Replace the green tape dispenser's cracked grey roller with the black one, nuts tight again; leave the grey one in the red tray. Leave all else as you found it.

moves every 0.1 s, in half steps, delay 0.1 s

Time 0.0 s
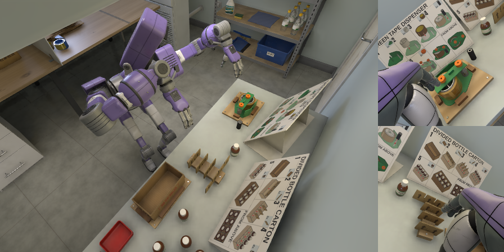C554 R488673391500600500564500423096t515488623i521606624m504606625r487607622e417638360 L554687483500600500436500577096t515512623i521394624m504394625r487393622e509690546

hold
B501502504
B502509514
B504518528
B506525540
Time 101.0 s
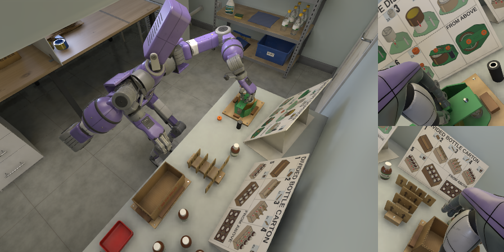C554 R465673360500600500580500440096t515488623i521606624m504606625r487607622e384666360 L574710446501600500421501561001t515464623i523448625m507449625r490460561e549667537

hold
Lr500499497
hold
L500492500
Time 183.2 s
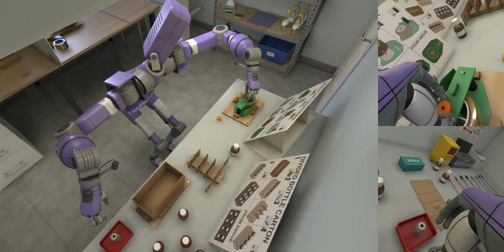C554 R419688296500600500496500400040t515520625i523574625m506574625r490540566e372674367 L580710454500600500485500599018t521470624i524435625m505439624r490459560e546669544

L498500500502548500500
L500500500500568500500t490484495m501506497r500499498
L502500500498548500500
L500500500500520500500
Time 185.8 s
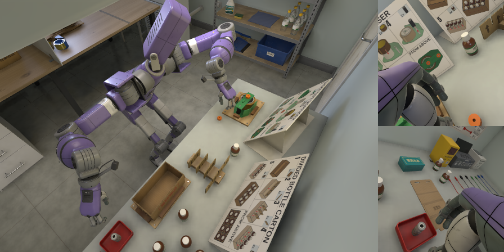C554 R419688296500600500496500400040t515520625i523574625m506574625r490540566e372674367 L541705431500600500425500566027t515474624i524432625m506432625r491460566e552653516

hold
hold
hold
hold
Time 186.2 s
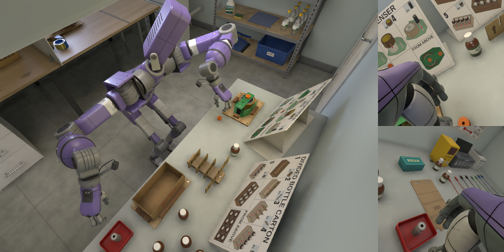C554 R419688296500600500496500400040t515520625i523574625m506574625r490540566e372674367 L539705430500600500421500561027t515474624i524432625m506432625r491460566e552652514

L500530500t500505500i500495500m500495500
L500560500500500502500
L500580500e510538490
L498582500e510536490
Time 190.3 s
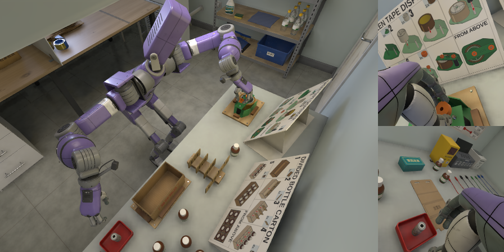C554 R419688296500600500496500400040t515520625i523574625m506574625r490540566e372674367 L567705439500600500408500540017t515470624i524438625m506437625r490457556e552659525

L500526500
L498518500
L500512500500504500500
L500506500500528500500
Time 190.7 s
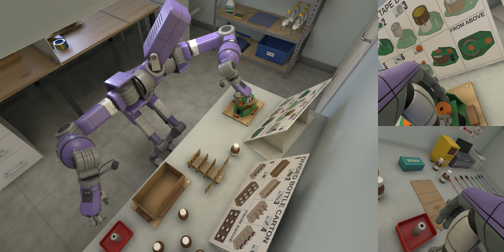C554 R419688296500600500496500400040t515520625i523574625m506574625r490540566e372674367 L567709439500600500409500540017t515471624i524438625m506437625r490457556e552660525

L500502498500554500500
L500502500500578500500
L500502500500594500500e486520552
L502502500500598502500
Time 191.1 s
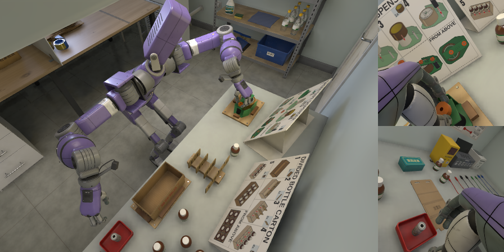C554 R419688296500600500496500400040t515520625i523574625m506574625r490540566e372674367 L567709439500600501440500580017t515471624i524439625m506438625r490457556e550664534

L502502500498598502500
L502502500498598502500
L502502500500598500500
L502502500500602500500
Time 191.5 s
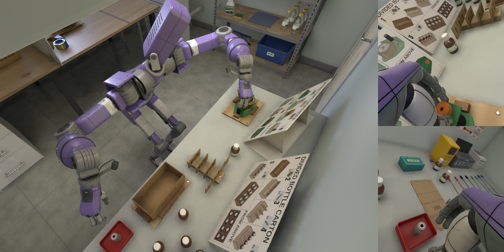C554 R419688296500600500496500400040t515520625i523574625m506574625r490540566e372674367 L567709439500600500505500600017t516471624i524438625m506438625r490457556e550668533

L502502500500610500500
L502502498500614502500e524512405
L502502498502622502500
L500502498502622500500e511498376
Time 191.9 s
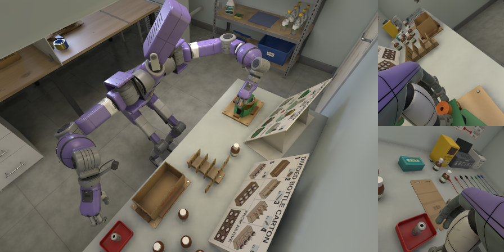C554 R419688296500600500496500400040t515520625i523574625m506574625r490540566e372674367 L567709439500600499576500564017t516470624i524438625m506438625r490457556e555671516

L500502500502622500500
L500502500502620500500e490488382
L500502500502586500500
L500502500502540498500
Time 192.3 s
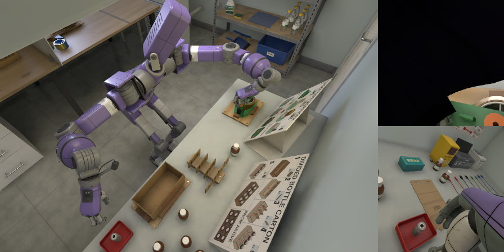C554 R419689295500600500496500400040t515520625i523574625m506574625r490540566e372674367 L567709439499600499600501491017t516471624i524438625m506438625r490457556e554669494

L500502500502510498500
hold
Lt500477492i498512496m500511495r500499500
L500502500502496500500t500489497i499505498m500505498
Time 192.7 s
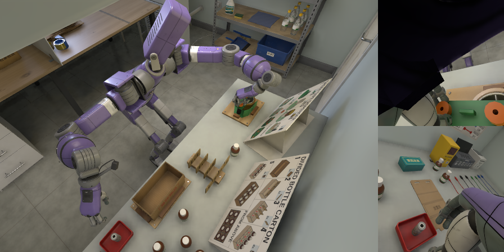C554 R419688296500600500496500400040t515520625i523574625m506574625r490540566e372674367 L567709439499600499599501487017t516471624i524438625m506438625r490457556e554669492

L500502500502492500500t500501500i500499500m499500500r500501500
L500496500502480500500t500501500m500499500r500501500
L500486500500468498500t500501500i500499500m500499500
L500482500500440498500t500501500i500498500m500498500e505490558
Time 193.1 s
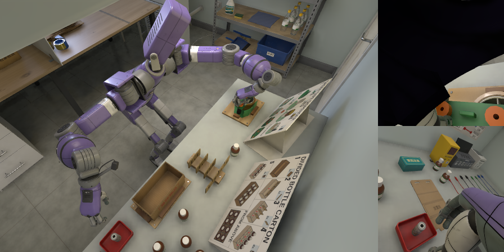C554 R419688296500600500496500400040t515520625i523574625m506574625r490540566e372674367 L567708439500600500600500500022t516473624i525436625m506436625r490458556e555669495

L500486502500408500500t500503500i500496500m500496500e507494589
L499494504500388502500t500505500i499494500m500494500r500501504e503502613
L500498502500382502500t499503500r500502506
L498498500500380500500r500502506e484496617
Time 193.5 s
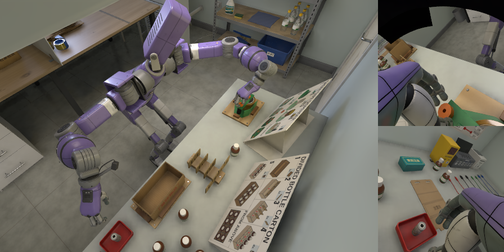C554 R419688296500600500496500400040t515520625i523574625m506574625r490540566e372674367 L567707439500600501575499566031t516477624i524430625m506430625r490459559e555669516

L498498500498380500500r500501506
L498498502498384500500
L498498502498396502500r500500503e478486561
L498500500498400500500m501500500
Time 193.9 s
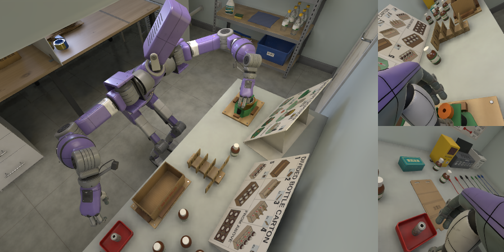C554 R419688296500600500496500400040t515520625i523574625m506574625r490540566e372674367 L567706439500600501502499600032t515477624i524429625m506429625r490460565e550666533

L498500498498404500500
L498500498498404500500
L500500498500398500500
L500500498500392500500
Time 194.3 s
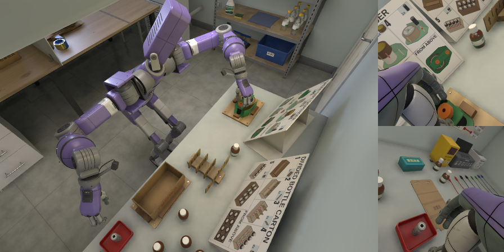C554 R419688296500600500496500400040t515520625i523574625m506574625r490540566e372674367 L567706439499600500436499577032t515477624i524429625m507430625r490460566e550663533

L500500498500386498500
L500500498500382498500
L500500498500382498500e510464392
L502500498502382500500
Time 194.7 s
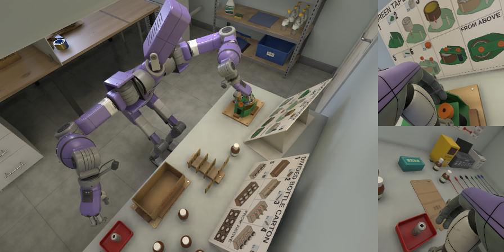C554 R419688296500600500496500400040t515520625i523574625m506574625r490540566e372674367 L567707438500600499400500505032t515477624i524429625m507430625r490460566e553658516

L500498500504382501500e491458386
L498502500504382501500e477442396
L500498500504382501500e468440400
L500498500502382500500e468458412
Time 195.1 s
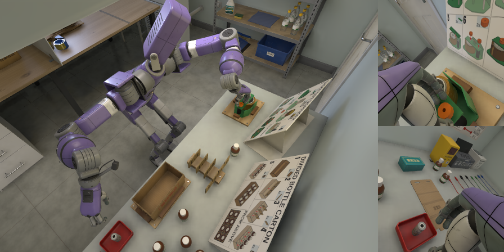C554 R419688296500600500496500400040t515520625i523574625m506574625r490540566e372674367 L567707438500600500430500428032t515477624i524429625m507430625r490460566e549648494

L500500502502382500500e470474423
L500500500502384500500e479498437
L500506498502410500500e488510455
L500516500502448500500e487498471
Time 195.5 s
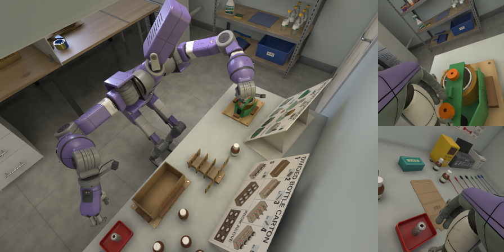C554 R419688296500600500496500400040t515520625i523574625m506574625r490540566e372674367 L567707438500600500501500400032t515477624i524429625m507430625r490460566e545646481

L500514502500478500500e488488486
L500504500
hold
L500500500500500500500
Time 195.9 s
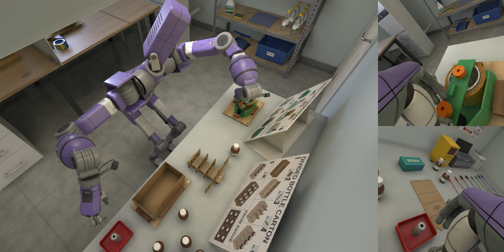C554 R419688296500600500496500400040t515520625i523574625m506574625r490540566e372674367 L567709438500600500512500401032t515477624i524429625m507430625r490460566e544645479

hold
Lt500499500m500502500
L502500500500504500500t500496500i500506500m500505500
L502500500500508500500i500509500
Lt500496500i500504500m500505500
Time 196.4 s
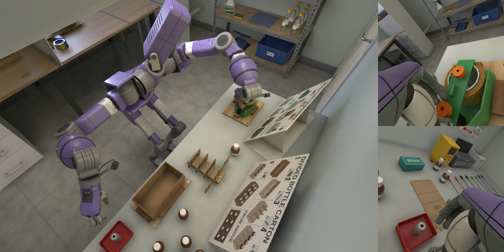C554 R419688296500600500496500400040t515520625i523574625m506574625r490540566e372674367 L567709439500600500509500400025t515474624i524434625m507434625r490460566e544644479

L500500502500504498500t500497500i500504500m500504500
L500500500500514498500t499500500i500501500m500501500
L500500500500530500500t500491498i499505499m499504498r500500499
L500500500498562502500t502481494i499509497m499508496r500500497
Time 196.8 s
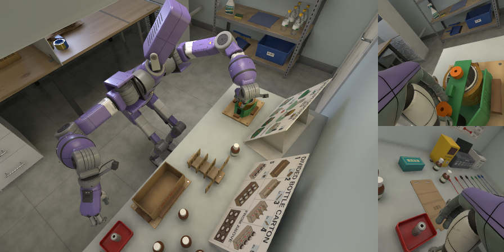C554 R419688296500600500496500400040t515520625i523574625m506574625r490540566e372674367 L567709439500600501498501400021t515473624i524436625m506436625r490460566e544643480

L500500500498596500500t502476492i498512496m499510495
L500500500500614500500t502477492m500510496r500500497
L500500500500620500500t502476491i498513495m500511495r500500497e521502581
L500500500500620500500e532528598
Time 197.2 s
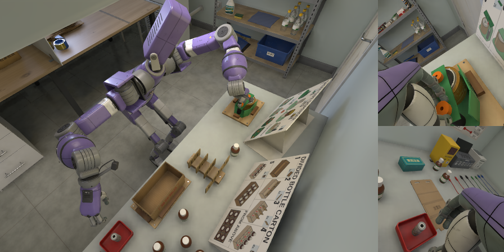C554 R419688296500600500496500400040t515520625i523574625m506574625r490540566e372674367 L567709439500600500430500429018t516470624i524437625m506437624r490460562e546640492

L500500500500622500500r500500497e536552611
L498498500500620500500m500511496e531568618
L500498502498618500500t501477491i498513496r500499497
L500500502498618500500
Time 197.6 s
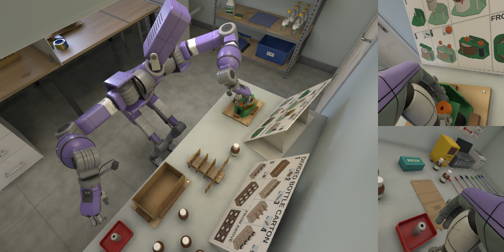C554 R419688296500600500496500400040t515520625i523574625m506574625r490540566e372674367 L567709439500600500400500509018t516470623i524437625m506437625r490460558e551652516

L500500502500618500500
L500500500500614502500r500499499e486536587
L502500500500606502500
L502500500498600502500
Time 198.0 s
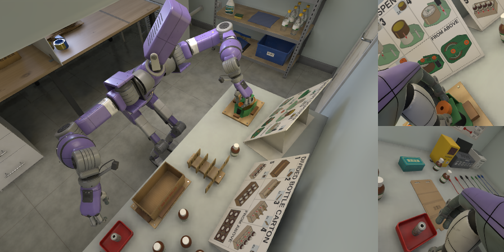C554 R419688296500600500496500400040t515520625i523574625m506574625r490540566e372674367 L567709439500600501438500579018t516470623i524437625m506437625r490458557e549660533

L502500500498596502500r500499499
L502500500500592502500e502508498
L502500500500596502500
L502498498500598502500
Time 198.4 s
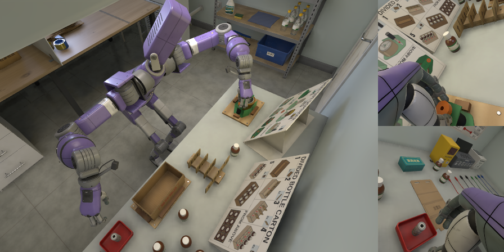C554 R419688296500600500496500400040t515520625i523574625m506574625r490540566e372674367 L567709439501600500502500600018t516470623i524437625m507437625r490457556e549663534

L500500500502604502500
L500500500502610502500e525508413
L500500500502618502500
L500500498502620500500
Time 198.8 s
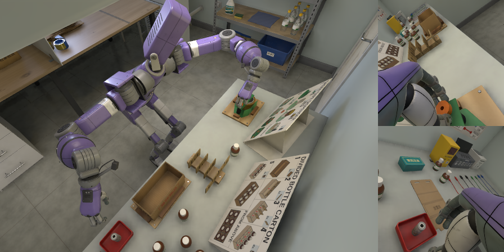C554 R419688296500600500496500400040t515520625i523574625m506574625r490540566e372674367 L567709439500600500572500569018t516470623i524437625m507437625r490457556e554666518

L500502498502622500500e506502371
Re500496502 L500500500502622500500
L500498500502598500500
L500500500504554501500
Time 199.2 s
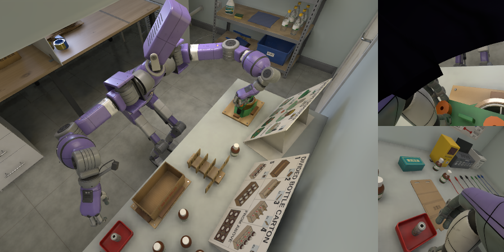C554 R419688295500600500496500400040t515520625i523574625m506574625r490540566e372674367 L567709439500600499600500494018t516470623i524437625m507437625r490457556e554666495

hold
hold
hold
L500498502500496498500t500487496i498507497m500506497
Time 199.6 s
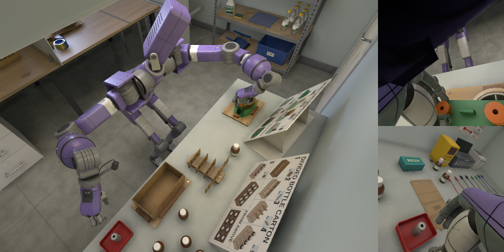C554 R419688296500600500496500400040t515520625i523574625m506574625r490540566e372674367 L567709439499600500599501487018t516470623i524437625m507437625r490457556e554666492

L500498502500490500500t500499500i500501500m500501500
L500490500500478500500t500501500i500499500m500499500
L500484500500462500500t501501500i500498500m500499500
L500484500500430500500t501501500i500498500m500498500e506490566
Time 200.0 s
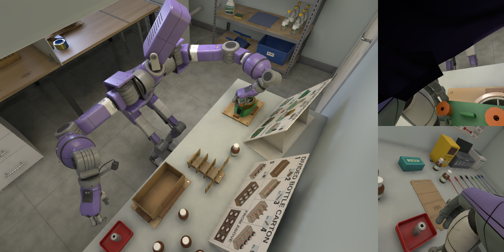C554 R419688295500600500496500400040t515520625i523574625m506574625r490540566e372674367 L567707439500600500600500503022t515472624i524435625m507435625r490457556e554666496

L500492502500402500500t501502500i500498500m500498500e506496597
L500496502500384500500t500504500i500495500m500495500r500501503e500496618
L498498502498384500500t499504500r500501505
L498498500498380500500m500497500r500501505
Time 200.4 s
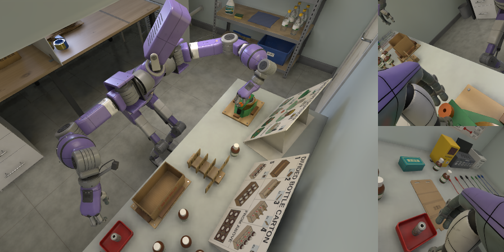C554 R419688296500600500496500400040t515520625i523574625m506574625r490540566e372674367 L567706439501600501570498571030t516476624i524431625m507431625r490458558e554664518

L498500500498382502500r500501506e475488599
L500500500496390501500r500501505
L498500500496398499500r500501504
L498500500498404500500t500500501
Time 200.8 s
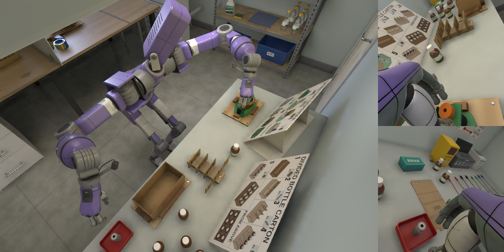C554 R419688296500600500496500400040t515520625i523574625m506574625r490540566e372674367 L567706439500600501499499600032t515477624i524430625m507430625r490460565e549662534

L498500498500406500500
L498500498500406500500e505510495
L498500498500398500500
L502502498498390500500
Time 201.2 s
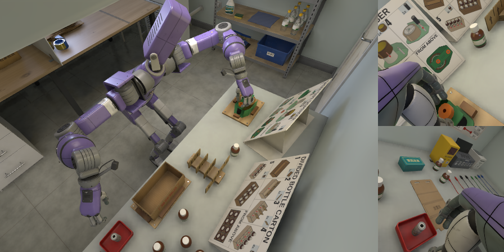C554 R419688296500600500496500400040t515520625i523574625m506574625r490540566e372674367 L567707439499600501435499576032t515477625i524430625m507430625r490460566e549661533

L502498498500386498500
L500500498500382498500
L500500498502382500500e509464388
L500502500502380500500
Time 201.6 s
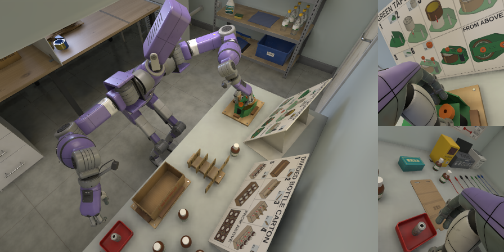C554 R419688296499600500496500400040t515520625i523574625m506574625r490540566e372674367 L567706439499600499400499504032t515477625i524430625m507430625r490460566e553656516

L500500500502380500500e491464384
L498502500504382501500e480454392
L498498500504382501500e470448401
L498498500504382501500e470466411
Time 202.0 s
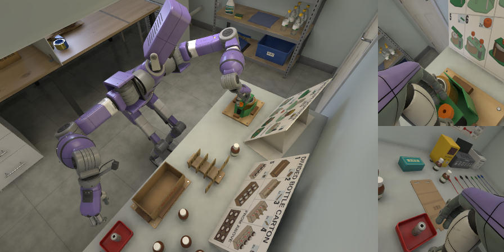C554 R419688296500600500496500400040t515520625i523574625m506574625r490540566e372674367 L567706439500600499431499427032t515477625i524430625m507430625r490460566e549647494

L500500500502382500500e472480421
L500502500502386500500e475490436
L500510500500414500500e484498456
L500516500500448500500e488498475
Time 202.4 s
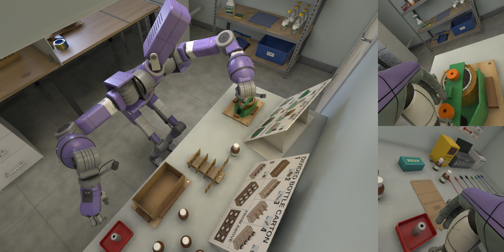C554 R419688296500600500496500400040t515520625i523574625m506574625r490540566e372674367 L567707439500600500502500400032t515477625i524430625m507430625r490460566e545645481

L500514500500478500500e495500485
Le497498495
hold
hold
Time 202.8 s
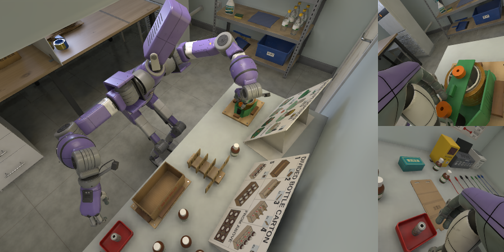C554 R419688296500600500496500400040t515520625i523574625m506574625r490540566e372674367 L567709439500600500512500401032t515477625i524430625m507430625r490460566e544645479

L500500502500506500500t500497500i499501500m500502500
L502500502500508500500t500494500i499504500m500505500
L502500500500506500500
L500500500500506500500t500494500i500504500m500505500
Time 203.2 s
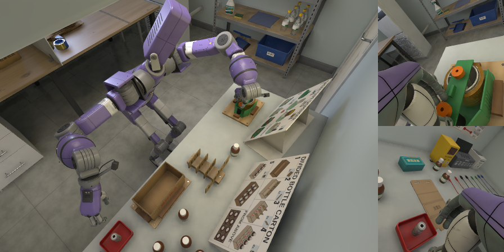C554 R419688296500600500496500400040t515520625i523574625m506574625r490540566e372674367 L568709439500600500508500400025t515473625i523433625m507434625r490460566e544644480

L500500500500516500500t500500499i500504500m500504500
L500500500500534500500i500504500m499500500
L500500500500570500500t501488497i500503499m499505498r500500499
L500500500500602500500t501477493i499507497m499509496r500500497e500468545
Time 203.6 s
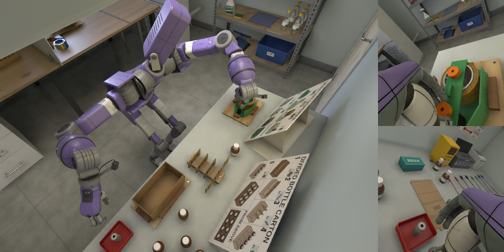C554 R419688296500600500496500400040t515520625i523574625m506574625r490540566e372674367 L568709439500600500481500402021t516472624i523436625m506436625r490460565e544642482

L500500500500616500500t501476492i499507497m500509496e510480567
L500500502500618500500t501476492i499509497m500511496r500500497e526510588
L500502502500620500500t501474491i499511497m500512495r500500497e533534602
L500500502500622500500t501473490i498512496m500513494e534552612
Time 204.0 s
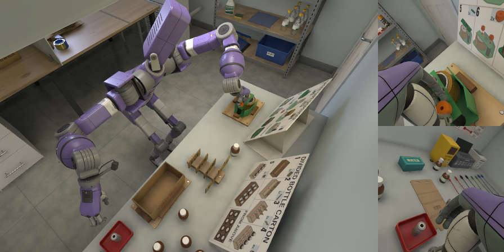C554 R419688296500600500496500400040t515520625i523574625m506574625r490540566e372674367 L567709439500600500413500451018t516469624i524436625m506437625r490460561e548643499

L500500502498618500500r500500497e528570619
L502500502498620502500
L502500502500620502500r500499497e502566616
L500500502500620500500
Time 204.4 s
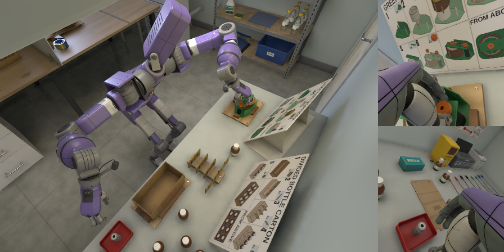C554 R419688296500600500496500400040t515520625i523574625m506574625r490540566e372674367 L567709439499600501406499534018t516469624i523436625m506436625r490460558e551656523

L502500502498612500500
L502500502498604502500r500499499
L502500500498600502500e491522535
L502500500498598502500
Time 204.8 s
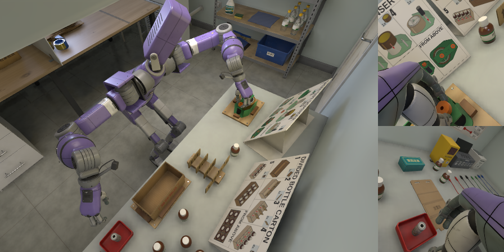C554 R419688296500600500496500400040t515520625i523574625m506574625r490540566e372674367 L567709439501600501457499590018t516469624i523436625m506436625r490458556e549663535

L504500501498594502500r499499499
Re500502500 L504500501500596502500e511510474
L502500498500598502500
L502500498500602502500
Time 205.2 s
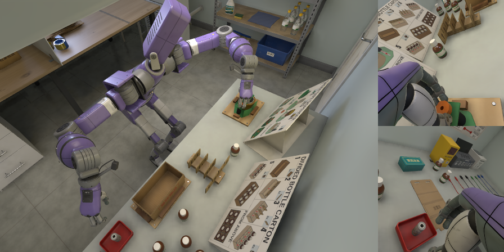C554 R419688296500600500496500400040t515520625i523574625m506574625r490540566e371673367 L567709439501600501524499597018t516469624i523436625m506436625r489457556e551665531

L502500500500612502500e523508413
L500500500500616502500
L500500500502620502500
L500500500502624500500e504500372
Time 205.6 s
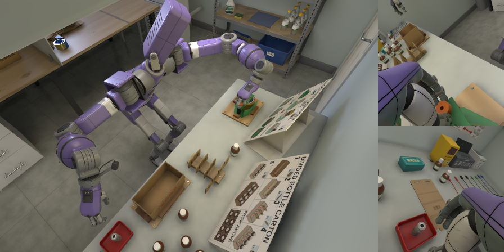C554 R419688296500600500496500400040t515520625i523574625m506574625r490540566e371674367 L567709439500600499588500548018t516469624i523436625m506436625r489457556e555668511

L500500500502620500500
L500500500504590501500t500474490
L500500500504544501500
hold
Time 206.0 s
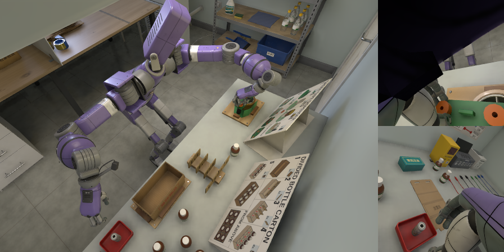C554 R419688295500600500496500400040t515520625i523574625m506574625r490540566e372674367 L568709439500600499599500487018t516469624i523436625m506436625r489457556e554667493

hold
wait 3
L500500502
hold
hold
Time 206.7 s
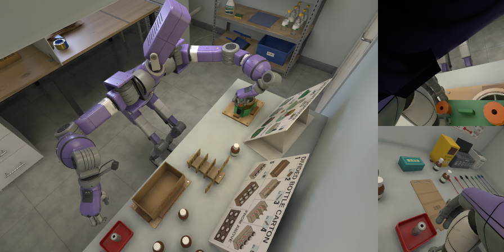C554 R419688296500600500496500400040t515520625i523574625m506574625r490540566e372674367 L567709439500600500599500487018t515469624i523436625m506436625r489457556e554667493

Lt502476491i499511497
L500500502500496500500t501488497i499505499m500507498
L500498502500490500500t500501500i499500500m500500501
L502492500500478500500i500499500m500499500
L502484500500462500500t500501500i500498500m500499500e505490529
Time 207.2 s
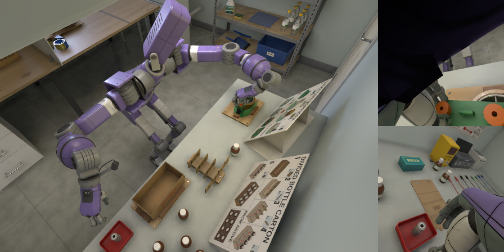C554 R419688296500600500496500400040t515520625i523574625m506574625r490540566e372674367 L567709439500600500600500493021t514471624i523435625m506435626r489457556e554667495

Re498496502 L500484502500432500500t501501500i500498500m500498499e507488569
L498490502500402500500t500503500i500497500m500497499e503494602
L500494502498384500500t500506500i500496500m500496500r500502504e497496622
L500500500498382502500t500505500m500497500r501503506
